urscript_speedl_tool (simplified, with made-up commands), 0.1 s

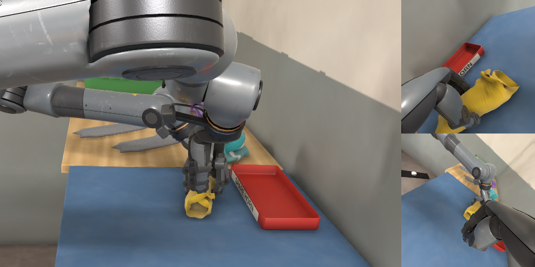R 30 340 785, 0 100 1, -14 -1 99, 0, tips 16 43 122, 24 53 125, 6 51 125, -13 42 61. L 55 471 1054, -1 100 0, -100 -1 8, 39, tips 16 -11 124, 25 -67 125, 6 -67 125, -13 -40 59. Camera 494, 3 30 95, 100 -10 0

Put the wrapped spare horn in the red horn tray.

right: speedl(in_tool([0.000, 0.000, 0.000, 0.00, 0.00, 0.00]), a=5)
right: rq_move(255)
right: set_thumb([0.000, 0.000, 0.000])
right: set_index([0.000, 0.000, 0.000])
right: set_middle([0.000, 0.000, 0.000])
right: set_ring([0.000, 0.000, 0.000])
left: speedl(in_tool([0.000, -0.015, -0.051, 0.00, 0.00, 0.00]), a=5)
left: rq_move(190)
left: set_thumb([0.000, 0.000, 0.000])
left: set_index([0.000, 0.000, 0.000])
left: set_middle([0.000, 0.000, 0.000])
left: set_ring([0.000, -0.010, -0.009])
